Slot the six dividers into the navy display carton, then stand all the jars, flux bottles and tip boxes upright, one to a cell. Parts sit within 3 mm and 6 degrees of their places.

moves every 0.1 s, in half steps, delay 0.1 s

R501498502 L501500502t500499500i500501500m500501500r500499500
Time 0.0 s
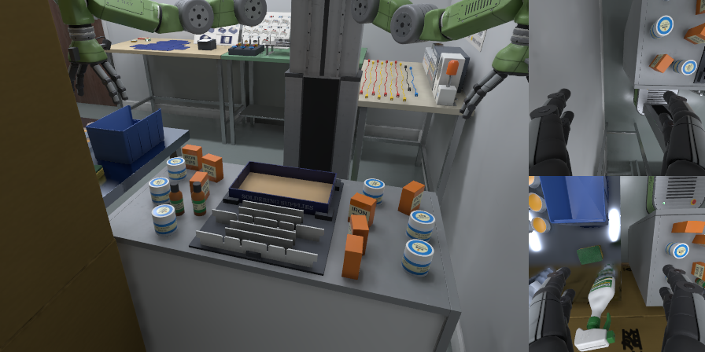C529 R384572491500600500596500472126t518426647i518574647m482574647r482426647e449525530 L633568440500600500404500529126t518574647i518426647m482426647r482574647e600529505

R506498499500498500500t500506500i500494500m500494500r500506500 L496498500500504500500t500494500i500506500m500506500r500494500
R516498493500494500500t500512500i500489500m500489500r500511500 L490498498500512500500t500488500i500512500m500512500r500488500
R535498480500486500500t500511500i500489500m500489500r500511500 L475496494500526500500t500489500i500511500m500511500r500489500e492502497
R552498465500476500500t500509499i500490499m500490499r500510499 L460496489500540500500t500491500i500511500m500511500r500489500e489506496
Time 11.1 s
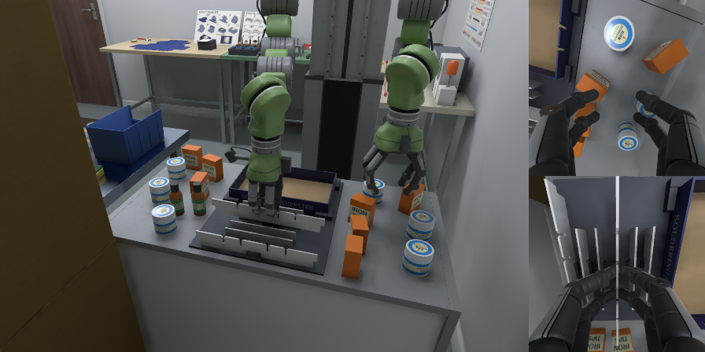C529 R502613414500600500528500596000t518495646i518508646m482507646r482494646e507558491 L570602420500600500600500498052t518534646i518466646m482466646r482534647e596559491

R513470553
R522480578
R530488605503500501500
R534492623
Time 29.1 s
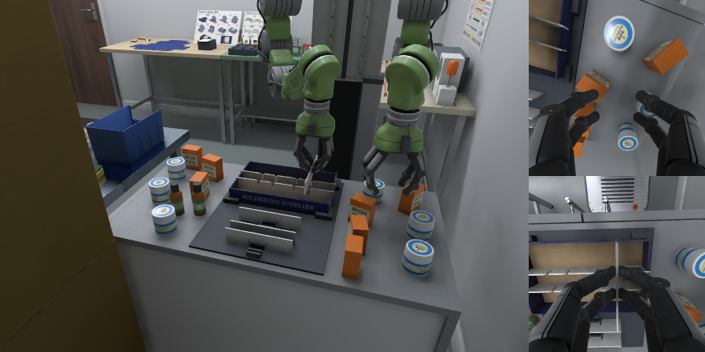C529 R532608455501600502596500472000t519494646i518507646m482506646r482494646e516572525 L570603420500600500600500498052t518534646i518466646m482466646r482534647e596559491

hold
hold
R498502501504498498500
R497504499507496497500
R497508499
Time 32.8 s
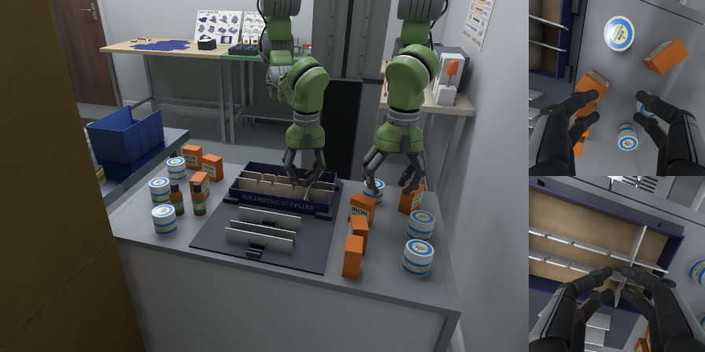C529 R524613447501600501599499511009t518487646i518513646m482512646r482487646e515571520 L570602421500600500600500498052t518534646i518466646m482466646r482534647e596559491

R426500428498400501500t500498501
R426502428496400502500
R430502433496406500500
R444502444496422500500
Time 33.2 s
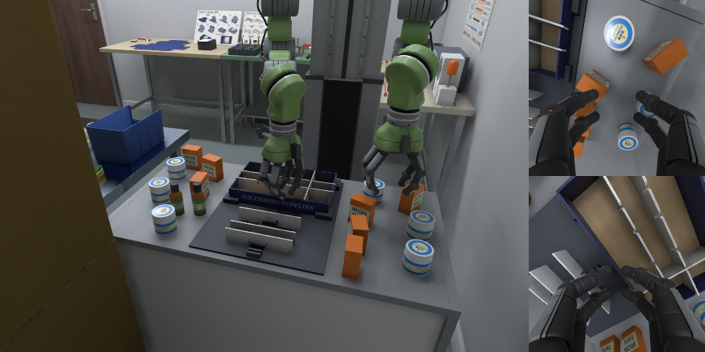C529 R509613432500600501570499571012t518486647i518514647m482514647r482487647e511564508 L570602420500600500600500498052t518534646i518466646m482466646r482534647e596559491

R457500458496440502500
R473500475496462502500
R485500487498478501500
R494502496
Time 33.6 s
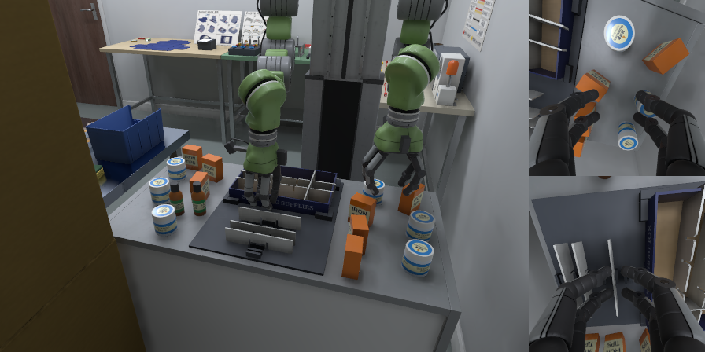C529 R499614422500600500532500595012t518486647i518514647m482514647r482486647e507559499 L570603420500600500600500498052t518534646i518466646m482466646r482534647e596559491

R498504501
R501504502
hold
hold
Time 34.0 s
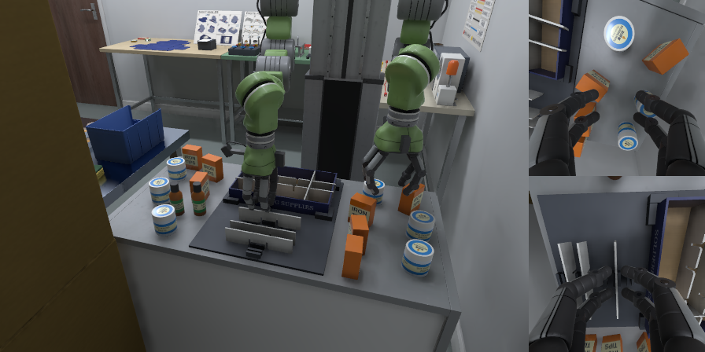C529 R499615422500600500529500596012t518486647i518514647m482514647r482486647e506560498 L570602421500600500600500498052t518534646i518466646m482466646r482534647e596559491

hold
R501504502
R501512502
R499520503
R499524503t500504500i500497500m500497500r500503500
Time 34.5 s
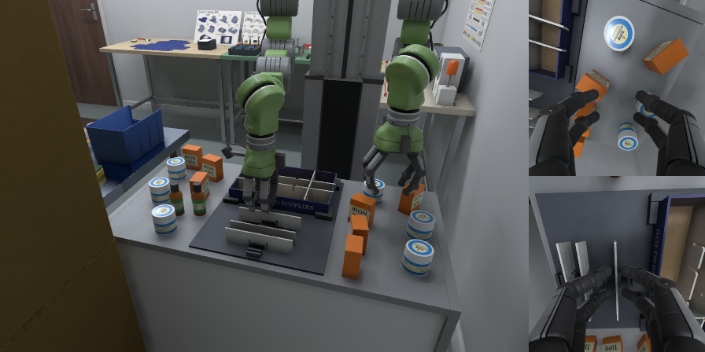C529 R499616422500600500529500596012t518486647i518514647m482514647r482486647e507560498 L570602421500600500600500498052t518534646i518466646m482466646r482534647e596559491

R501520502t500506500i500495500m500495500r500505500
R501514502t500506500i500495500m500495500r500505500
Rt500506500i500495500m500495500r500505500
Rt500505500i500495500m500495500r500505500
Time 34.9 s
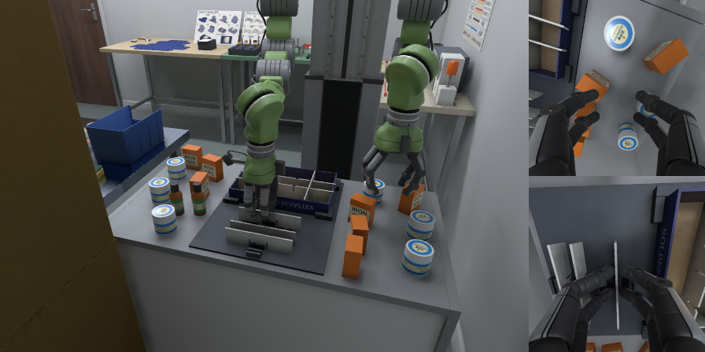C529 R499620422500600500529500596003t518491647i518510647m482510647r482490647e507562499 L570602420500600500600500498052t518534646i518466646m482466646r482534647e596559491

Rt500504498i500494498m500495498r500505498
R501498502t500511493i500483491m500484491r500515492
R501490502t500518489i500474484m500474484r500525485
R501480502t500520488i500472482m500473483r500527483
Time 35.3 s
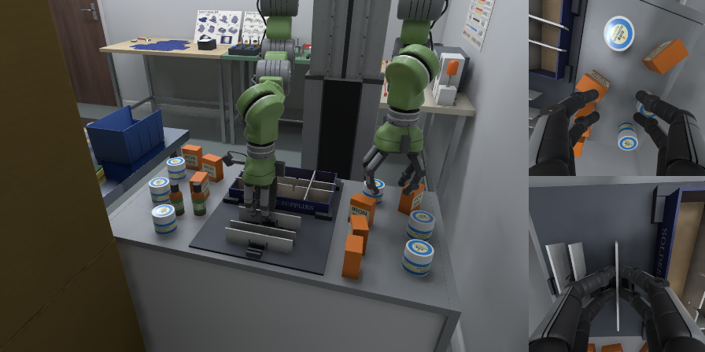C529 R499621422500600500529500596000t518493647i518508647m482508646r482493646e507562499 L570602421500600500600500498052t518534646i518466646m482466646r482534647e596559491

R499472503t500519489i500473483m500474484r500526484
R500466504i500473484
R503464507500506500500
R508464514500514500500
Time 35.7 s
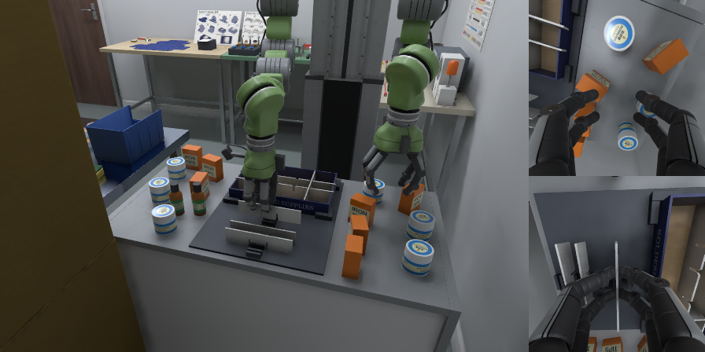C529 R499616422500600500529500596000t518494646i518507646m482507646r482494646e507560499 L570602421500600500600500498052t518534646i518466646m482466646r482534647e596559491

R516466526500530500500
R524468538503544501500
R532476551503560501500e513504534
R538484560502570499500e513510544
